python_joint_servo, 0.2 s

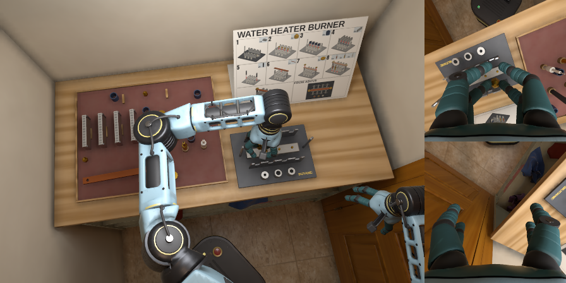R joints 78 18 -73 72 -106 99 141, 547 -77 135, 0 0 -100, 0 100 0, 112, tips 19 -66 131, 19 66 131, -19 66 131, -19 -66 131. L joints 69 60 -63 102 94 -104 -15, 434 268 157, -19 -12 -98, -54 84 0, 9, tips 19 13 131, 19 -13 131, -19 -14 131, -19 14 132. Torso joints 716. Base. Camera 150 175 1077, 21 22 -95, 73 -68 0
right.servo_j([1.357, 0.312, -1.267, 1.253, -1.842, 1.727, 2.460])
right.gripper.move(0.112)
right.move_thumb(0.019, -0.066, 0.131)
right.move_index(0.019, 0.066, 0.131)
right.move_middle(-0.019, 0.066, 0.131)
right.move_ring(-0.019, -0.066, 0.131)
left.servo_j([1.206, 1.046, -1.098, 1.785, 1.640, -1.821, -0.269])
left.gripper.move(0.009)
left.move_thumb(0.019, 0.013, 0.131)
left.move_index(0.019, -0.013, 0.131)
left.move_middle(-0.019, -0.014, 0.131)
left.move_ring(-0.019, 0.014, 0.132)
torso.move(0.716)
base.move(0.000, 0.000, 0.000)

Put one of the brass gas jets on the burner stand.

left.servo_j([1.257, 0.857, -1.153, 1.599, 1.536, -1.882, -0.678])
left.move_middle(-0.019, -0.008, 0.129)
left.move_ring(-0.019, 0.008, 0.129)
